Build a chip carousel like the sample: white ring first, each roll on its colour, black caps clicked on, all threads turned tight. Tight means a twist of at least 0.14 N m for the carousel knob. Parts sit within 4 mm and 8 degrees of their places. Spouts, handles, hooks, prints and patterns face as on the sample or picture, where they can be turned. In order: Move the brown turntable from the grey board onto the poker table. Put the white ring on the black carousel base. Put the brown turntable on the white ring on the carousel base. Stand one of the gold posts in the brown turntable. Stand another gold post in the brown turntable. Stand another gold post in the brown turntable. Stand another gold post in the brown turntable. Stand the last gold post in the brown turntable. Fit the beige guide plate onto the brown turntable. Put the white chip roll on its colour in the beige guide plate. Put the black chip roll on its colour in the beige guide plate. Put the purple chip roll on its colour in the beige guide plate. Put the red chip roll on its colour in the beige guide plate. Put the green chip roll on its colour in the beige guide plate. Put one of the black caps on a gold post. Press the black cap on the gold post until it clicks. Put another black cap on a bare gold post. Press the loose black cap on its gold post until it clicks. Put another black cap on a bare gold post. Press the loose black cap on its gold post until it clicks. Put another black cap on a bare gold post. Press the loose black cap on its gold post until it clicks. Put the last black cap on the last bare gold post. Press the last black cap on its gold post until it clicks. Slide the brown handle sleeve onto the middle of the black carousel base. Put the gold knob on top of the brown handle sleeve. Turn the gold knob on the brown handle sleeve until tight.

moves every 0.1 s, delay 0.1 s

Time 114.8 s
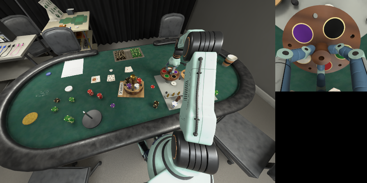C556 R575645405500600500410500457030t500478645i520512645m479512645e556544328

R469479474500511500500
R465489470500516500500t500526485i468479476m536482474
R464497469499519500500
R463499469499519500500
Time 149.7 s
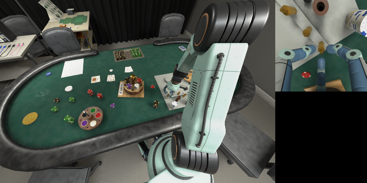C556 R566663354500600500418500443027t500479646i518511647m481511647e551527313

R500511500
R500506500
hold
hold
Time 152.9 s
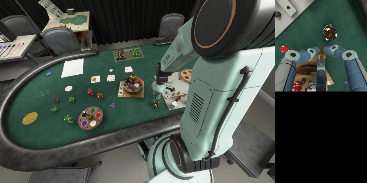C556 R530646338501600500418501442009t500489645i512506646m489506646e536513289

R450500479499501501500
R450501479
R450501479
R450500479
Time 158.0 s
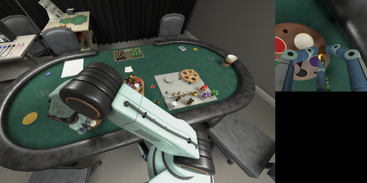C556 R411663289499600498417499444022t500482645i517510646m484509646e476544279

R500498500
R500488500
R503477501
R516474506500501500500
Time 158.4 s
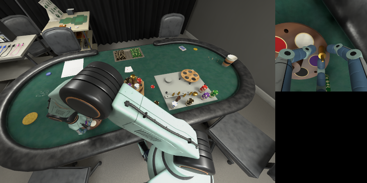C556 R412660289499600498417499444027t500479646i519511647m481511647e478541279

R531479511
R543487516500502499500
R550495518500503499500
R552499518500504499500
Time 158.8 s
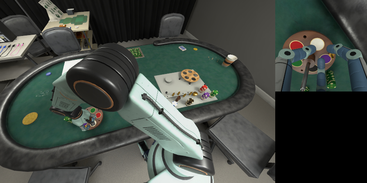C556 R426652294500600498416499446027t500479646i519511647m481511647e490530281

R552499518500504500500
R553499519500504500500
R553500519500504499500
R553500519500504499500
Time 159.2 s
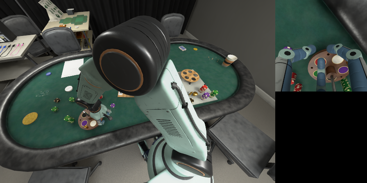C556 R446652301499600498413498451027t500479646i519511647m481511647e500524284

R552500518501503499500
R553500519501504499500
R553500519500504499500
R553500519500504499500
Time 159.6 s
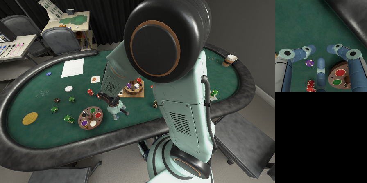C556 R472652310499600499410498456027t500479646i519511647m481511647e515517286

R553500519500504499500
R553499519501504499500
R553499519501503499500
R552500519500503499500
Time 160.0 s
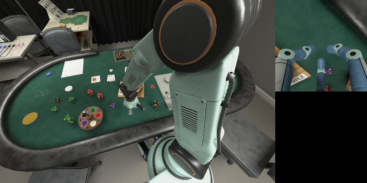C556 R495652317499600499408499462027t500479646i518511647m481511647e525514286

R553500520500504499500
R553500520500504499500
R554500519501504499500
R553500519501504499500
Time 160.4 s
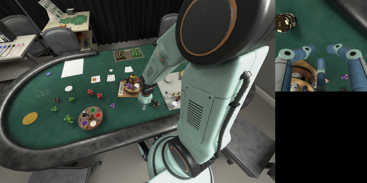C556 R518652325499600499406498467027t500479646i518511647m481511647e533513288

R554500520500504499500
R553500520500504499500
R553500519500503499500
R552500519501503498500
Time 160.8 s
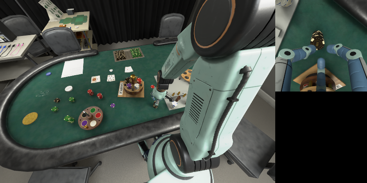C556 R538652332499600499404498472027t500479646i519511647m481511647e539514291

R552501520501504498500
R553501520500504499500
R555500520500504499500
R554500520500504499500
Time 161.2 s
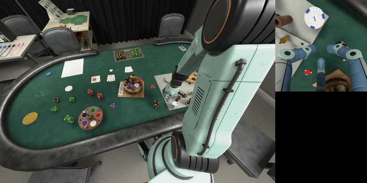C556 R564652341499600499403499478027t500479646i518511647m481511647e550517298

R552501519500504499500
R552501519501503499500
R552501519501503499500
R545502516500503499500
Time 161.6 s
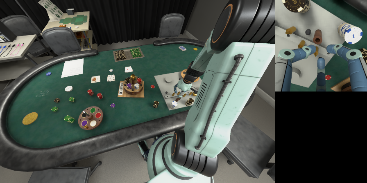C556 R586652349500600500401500483027t500479646i518511647m481511647e560522305

R538503514500503499500
R526504510
R517505506
R508503503
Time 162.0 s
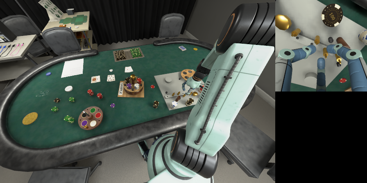C556 R601654354500600500401500486027t500479646i518511647m481511647e567527309

hold
hold
hold
R499508500
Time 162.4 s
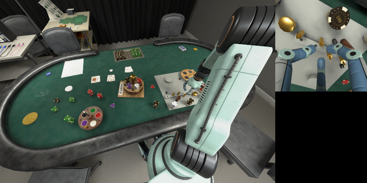C556 R602654354500600500401500486027t500479646i518511647m481511647e568527309

R499515499
R500518500
R500517500
R500517500
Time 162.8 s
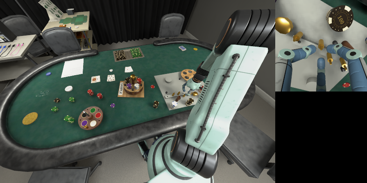C556 R602660354500600500401500486027t500479646i518511647m481511647e569530312

R500516499
R500514500
R500511500
R500506500
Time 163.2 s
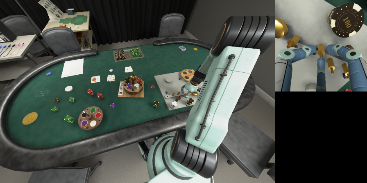C556 R602667354500600500401500486027t500479646i518511647m481511647e571534316

R500502500
hold
Rt500510501i495497500m509495500
hold
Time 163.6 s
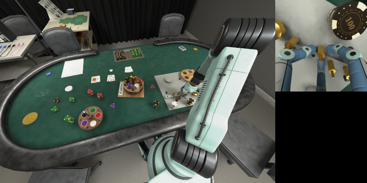C556 R602668354500600500401500486024t500481647i518511647m482510647e571534316

Rt500505500i495497500m505497500
Rt500503499i495497499m504498499
Rt500505498i495497498m505497498
Rt500512495i488493493m514492492
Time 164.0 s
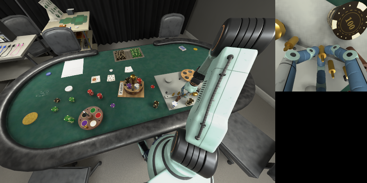C556 R602668354500600500401500486012t500487647i514508647m488507647e571534316

Rt500517491i480489487m521488486
Ri480488487
R500496500t500514492i483490489m518489488
R500490500t500509496i489493494m512493493
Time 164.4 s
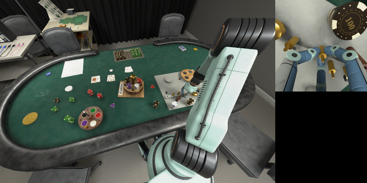C556 R602667354500600500401500486010t500489646i513508646m489506646e571534315

R500484500
R500479500i488493493
R500479500t500511494i487492492m513492492
R500483500i485492492m514492491
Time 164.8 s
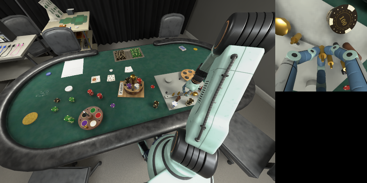C556 R602659354500600500401500486010t500489647i513508646m489506647e569529311

R500489500t500512494i484491491m516491491
R500495500t500512494
Rm516491490
hold
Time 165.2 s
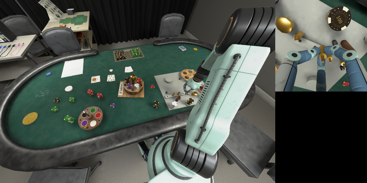C556 R602656354500600500401500486010t500489646i513508646m489507647e568528310

hold
R497489499i485492492m515491491
R491479498
R477476493
R462480488
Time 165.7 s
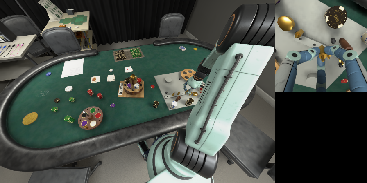C556 R599651353501600500401501486010t500489646i513508647m489507647e563523305

R453487485
R450495484499500501500
R448499484
R449500484
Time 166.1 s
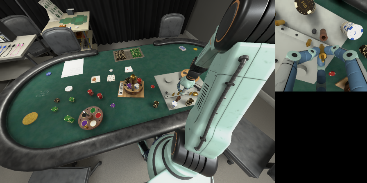C556 R579646347500600500401500486010t500489646i513508647m489507647e552517297

R449500484
R449499484
R448499484
R448500483t500511494m515492491
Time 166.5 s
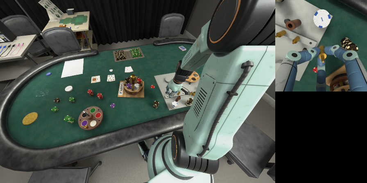C556 R557646340500600500401500486010t500489646i513508647m489507647e543513290

R448500483
R448500484
R447500484
R447500484499500502500
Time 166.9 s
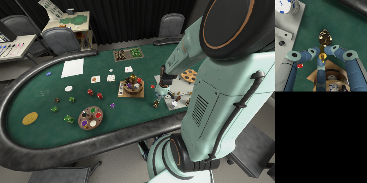C556 R537646334500600500401500486010t500489646i513508647m489507647e539512286

R449500484
R448500484
R447500484
R448501484
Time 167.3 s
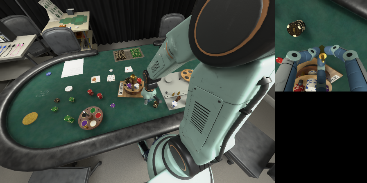C556 R511646326499600499401499486010t500489646i513508647m489507647e532512283

R448501484
R448500484
R447500484
R447500484
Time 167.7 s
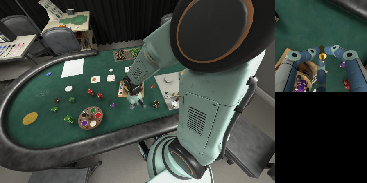C556 R492646320499600499401499486010t500489646i513508647m489507647e526513284

R448501484
R447501483t500512494i484492491m516492490
R447501483
R446500484
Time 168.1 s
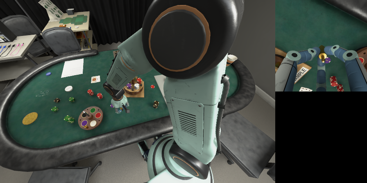C556 R470646313499600499401499486010t500489646i513508647m489507647e516516284

R448500484499500502500
R448501484
R451504484
R456508486
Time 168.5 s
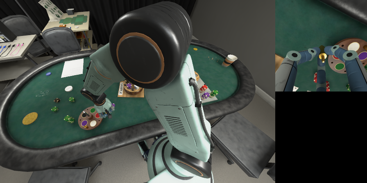C556 R447646306498600498401498486010t500490646i513508647m489507647e504522284

R465513489
R475517492
R485518496
R494515499
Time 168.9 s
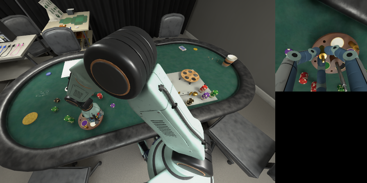C556 R430652301498600498401498486010t500490646i513508647m489507647e491531284

R499508500
hold
hold
R501507500
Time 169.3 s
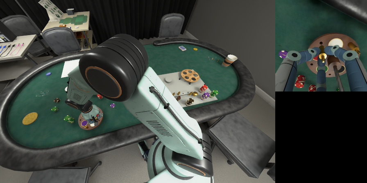C556 R429655301498600498401497486010t500490646i513508647m489507647e490532285

R501513500501500501500
R501514500
R500511500
R500510500
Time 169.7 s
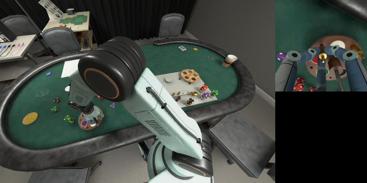C556 R430660301497600499401497486010t500490646i513508647m489507647e488534285

R500509500
R500510500
R500510500
R500507500
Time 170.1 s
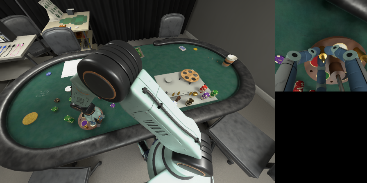C556 R430663301496600499401496486010t500490646i513508646m490507646e486536286

Rt501513493i482491490m518491490
Rt501515492i480490488m519490488
Rm520490488
R500507500t501515491m520489488
R500509500t501515491
R500511500t501516491m520489487
Rt500517491i478487486m522486485
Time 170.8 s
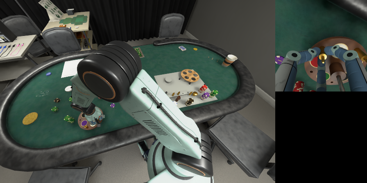C556 R429664301496600499401496486009t500490645i513508646m490507646e486536286

Rt500519489i476485483m524485482
Rt500520488i474484482m525484481
hold
R500510499i474484481m526484481
R500512499
R500514499
hold
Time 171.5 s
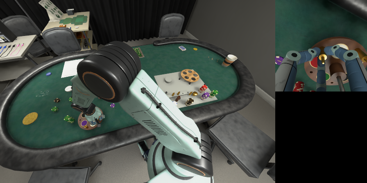C556 R429664301496600499401496486008t500490645i513508645m490506645e485536286

Rt500522487i473484481m527484480
Rt500522486i472483480m527484479
Rt500523486m528483479
hold
R500506499i471483479m528483478
R500501499t500518490i477487486m522487485
R500501500t500506497i492495496m508495496
R500501500t500499500i501500500m500501500
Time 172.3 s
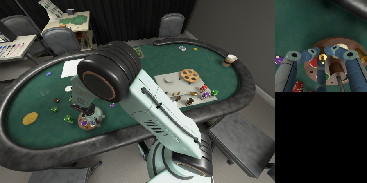C556 R430664301496600499401496486009t500490646i513508645m490506645e486536286

Rt500497500i502501500m498501500
Rt500496499i504502499m496502499
Rt500491500i506503500m493503500
Rt500491501i507504501m493504501
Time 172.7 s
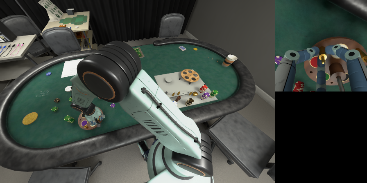C556 R430664301497600499401496486015t500487646i516509646m488508645e486536286

Rt500494501i502501501m495503501
R500498500i499499501m498501501
R500489500
R502477500
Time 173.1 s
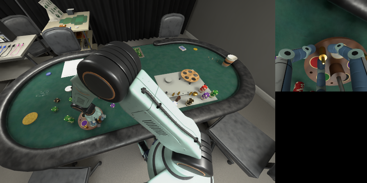C556 R430663301497600499401497486028t500478647i520511646m481511646e487535286

R511469504500499499500
R523468509
R537478514500497500500
R547490517500495500500
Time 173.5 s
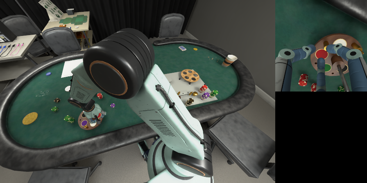C556 R437651303497600499401497485027t500478647i519511647m481511647e498526285

R551498519500494499500
R552500520500494499500
R551500519501495499500
R551501519501495499500
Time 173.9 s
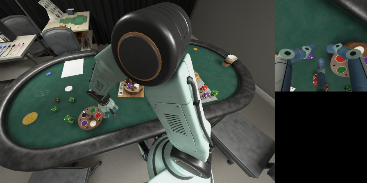C556 R456650310497600499403497478027t500478647i519510647m481511647e507521286

R551501519500494499500
R551501519500494499500
R551500519501495499500
R551500519501495499500
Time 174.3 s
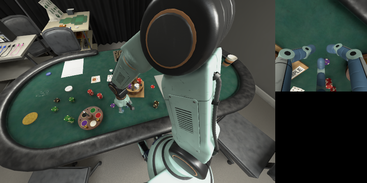C556 R481650319497600499405497469027t500478647i519510647m481511647e521516287

R551501520500494499500
R551501520500494499500
R551501520500495499500
R552501519501495499500
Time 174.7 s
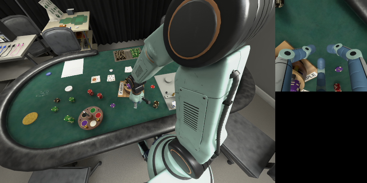C556 R500650326497600499408497462027t500478647i519510647m481511647e527515288

R552501519501494499500
R551501520501494498500
R551501520500495498500
R552501520500495499500
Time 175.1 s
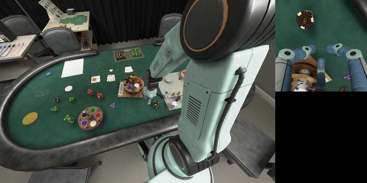C556 R525651335498600499412498453027t500478647i519510647m481511647e536515292

R552501521501494499500
R551501520501494499500
R551501519500494499500
R552501519500495499500
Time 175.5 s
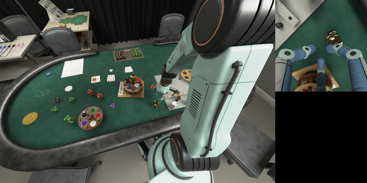C556 R548651343498600500416498446027t500478647i519510647m481511647e543517297

R551501520500495498500
R552501520500494498500
R551502519500494499500
R549502519501495499500
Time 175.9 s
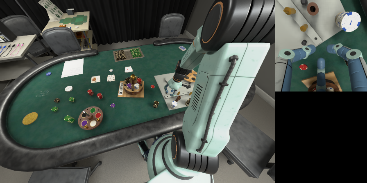C556 R570651351499600499421499439027t500478647i519510647m481511647e553521304

R543502517501496499500
R535503513500497499500
R525505509500498499500
R516506506
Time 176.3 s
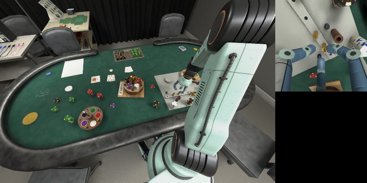C556 R586652357499600500424499435027t500478647i519510647m481511647e559524308

R507504503
R502501501
hold
hold
R500507500
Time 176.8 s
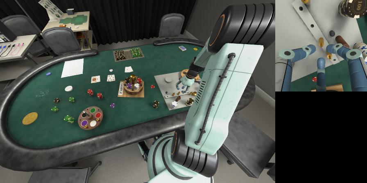C556 R590654359500600500425500434027t500478647i519510647m481511647e562526310

R500515500
R500518500
R500517499
R500516500
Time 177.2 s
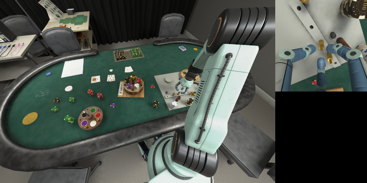C556 R590660359500600500425500434027t500478647i519510647m481511647e563530314

R499516500
R500514500
R500511500
R500506500
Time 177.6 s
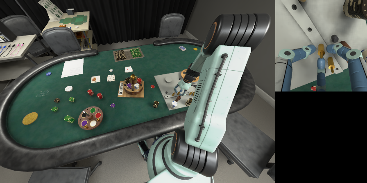C556 R590666359500600500425500434027t500478647i519510647m481511647e565533317

hold
hold
Rt500506500i495497500m505497500
Rt500503499i496498499m504498499
